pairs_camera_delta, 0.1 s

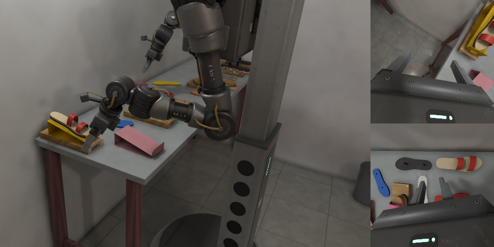R -208 -280 1711, -50 78 38, 15 -36 92, 34. L -303 52 1078, -54 73 42, 11 -43 90, 100. Base. Camera 690, 8 -89 -44

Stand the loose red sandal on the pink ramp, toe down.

R: position x=-7 y=-14 z=+63 rotation rx=+1.5 ry=+10.2 rz=+2.9 | L: position x=+0 y=+0 z=+0 rotation rx=+0.0 ry=+0.0 rz=+0.0 | base forward=+0 left=+0 turn_left=+0.0
